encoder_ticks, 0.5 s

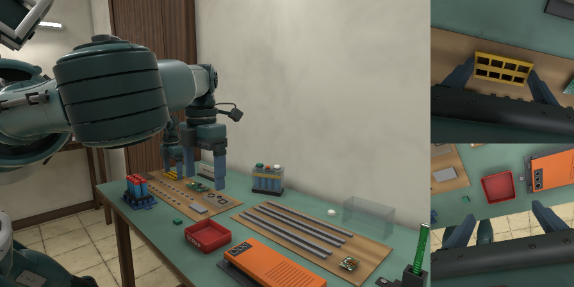R joints 114 79 -106 122 -82 93 -136, 357 -337 158, 0 0 -100, 0 -100 0, 99. L joints 79 25 -90 78 -99 83 -127, 527 117 16, 0 0 -100, 0 -100 0, 91. Torso joints 345. Base. Camera 47 -775 347, 61 77 -21, 78 -62 -3
3348,2942,838,3441,1114,3111,495,99,2949,2337,1021,2939,923,2996,608,91,345,0,0,2048

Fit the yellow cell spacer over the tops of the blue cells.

3348,2942,838,3441,1114,3112,495,99,2969,2344,1031,2970,940,3024,630,86,345,0,0,2048
